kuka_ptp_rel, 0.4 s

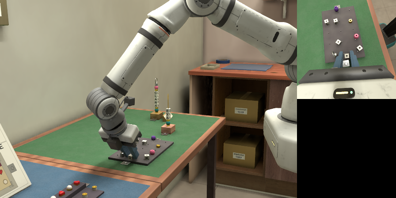R joints -22 56 86 -27 66 -30, 582 107 27, -20 -54 -82, -93 36 0, 21. Torso joints 572. Base. Camera 358 1130 430, 16 -96 -22, -99 -16 -2

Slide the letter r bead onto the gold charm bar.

PTP_REL {A1 0.01, A2 0.12, A3 -0.12, A4 0.01, A5 0.04, A6 -0.04}
GRIP(17.6)
